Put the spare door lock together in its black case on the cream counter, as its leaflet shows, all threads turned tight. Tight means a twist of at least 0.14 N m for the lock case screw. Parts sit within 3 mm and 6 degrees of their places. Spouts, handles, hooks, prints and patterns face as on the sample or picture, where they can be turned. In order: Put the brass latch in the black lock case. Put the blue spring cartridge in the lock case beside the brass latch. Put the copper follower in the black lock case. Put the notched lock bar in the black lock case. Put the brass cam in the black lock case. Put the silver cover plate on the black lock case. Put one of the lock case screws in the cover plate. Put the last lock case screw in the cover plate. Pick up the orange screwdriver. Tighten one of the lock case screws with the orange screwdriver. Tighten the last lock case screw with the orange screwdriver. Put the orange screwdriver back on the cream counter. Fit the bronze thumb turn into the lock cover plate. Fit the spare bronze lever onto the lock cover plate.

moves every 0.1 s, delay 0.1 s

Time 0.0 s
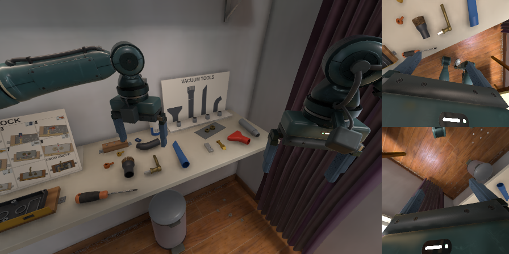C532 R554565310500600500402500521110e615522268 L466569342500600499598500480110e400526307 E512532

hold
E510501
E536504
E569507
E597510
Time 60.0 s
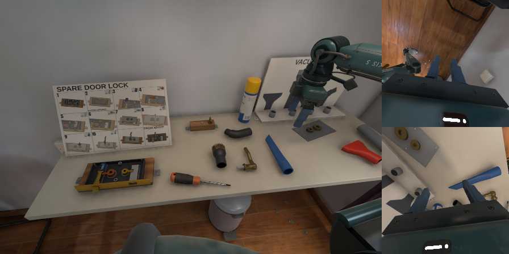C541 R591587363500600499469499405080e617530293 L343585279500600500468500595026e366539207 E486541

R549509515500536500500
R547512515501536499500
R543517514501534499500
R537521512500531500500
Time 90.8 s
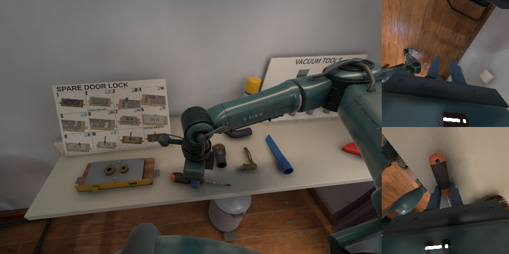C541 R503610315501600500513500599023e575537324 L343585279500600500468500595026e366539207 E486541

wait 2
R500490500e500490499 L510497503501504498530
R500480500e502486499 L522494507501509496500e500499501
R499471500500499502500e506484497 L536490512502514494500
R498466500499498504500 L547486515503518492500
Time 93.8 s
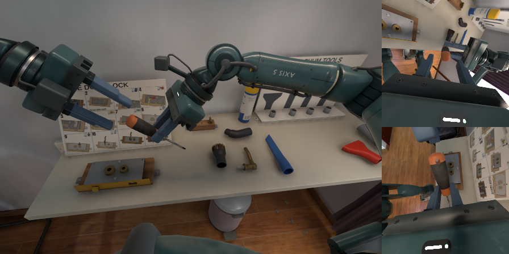C541 R477567321433573483476500597022e587538319 L464549317567572517570431518056e375533259 E486541

hold
L505505501
L511511502
L517517503e504501508
L519520504501499499500
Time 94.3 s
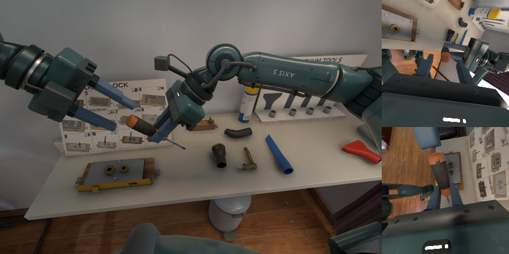C541 R477567321433573483476500597022e587538319 L466551317567572517570431518056e375533260 E486541

L520520504
L518519504
L515514503
L510510502
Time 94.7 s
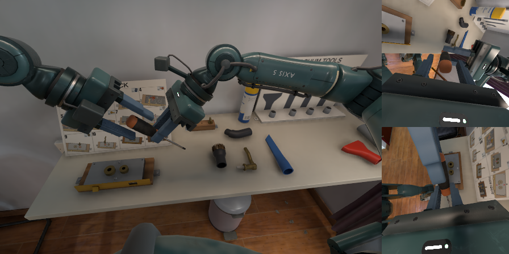C541 R477568321433573483476500597022e587539319 L474559319568571518569430518056e378535264 E486541

L505505501
L501502501
hold
L500500500500500500460
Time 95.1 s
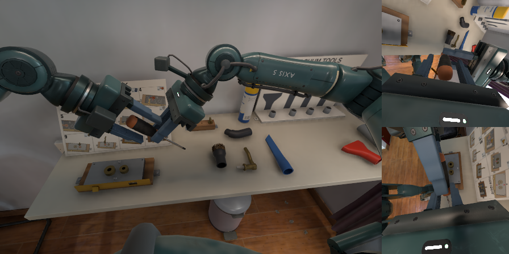C541 R477568321433573483476500597022e587539319 L476562320568571518569430518056e379536266 E486541

L500500500500500500460
L500500500500500500460
L500500500500500500460
L500500500500500500467
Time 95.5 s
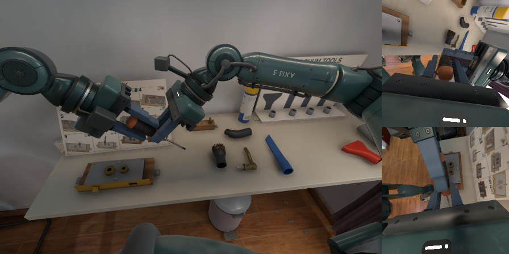C541 R477568321433573483476500597022e587539319 L476562320568571518569430518033e379536266 E486541

hold
hold
hold
R499500500500500500520
hold
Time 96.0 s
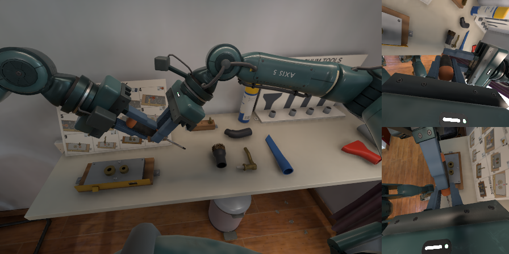C541 R478567321433573483476500597022e587538319 L476562320567572518569430518025e379536266 E486541

hold
hold
R503497500
R508492501
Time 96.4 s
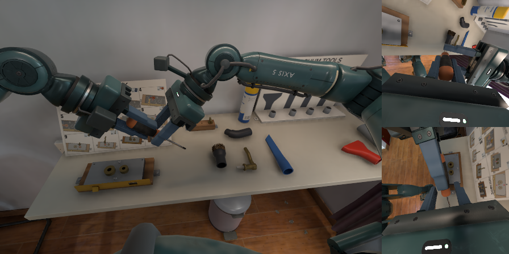C541 R477567321433573483476500597042e587538320 L476562320568571518569430518025e379536266 E486541

R515485503
R520478505
R520477505
R516482504
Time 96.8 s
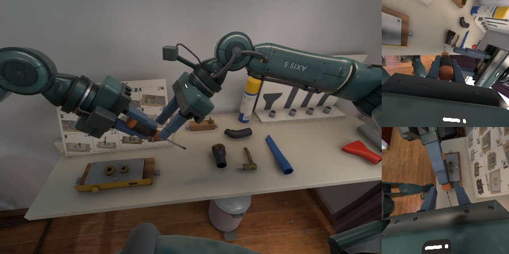C541 R483562322433573483476500597042e591537317 L476562320568571518569430518025e379536266 E486541

R509490503e508493495
R504496502e502495498
R501499500
L500499500
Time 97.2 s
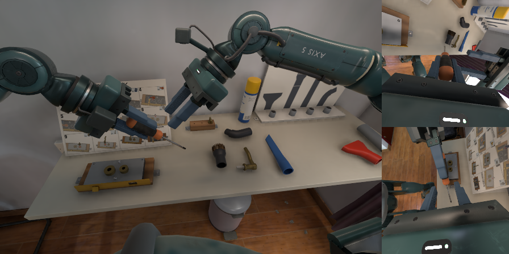C541 R487556323433573483476500597042e595534315 L476562320568572518569430518025e379536266 E486541

hold
L498499499498498501500
L494499499495495503500
L488498498490491506500
